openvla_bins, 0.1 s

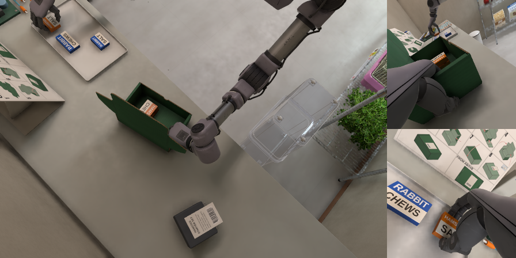R -590 -436 1196, -13 29 95, -70 65 -30, 43, tips 16 15 124, 23 73 125, 5 74 125, -13 73 122, -33 69 110. L -52 18 1143, -14 14 98, 77 63 2, 3, tips 17 -39 123, 21 -58 125, 5 -56 124, -11 -55 121, -30 -57 109. Base. Camera 1961, 13 -30 -95

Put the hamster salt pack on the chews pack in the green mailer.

133 131 120 129 127 124 75 128 128 128 128 128 128 128 128 128 128 128 128 128 128 128 128 128 128 128 128 128 0 128 128 128 128 128 128 128 128 128 128 128 128 128 128 128 128 128 128
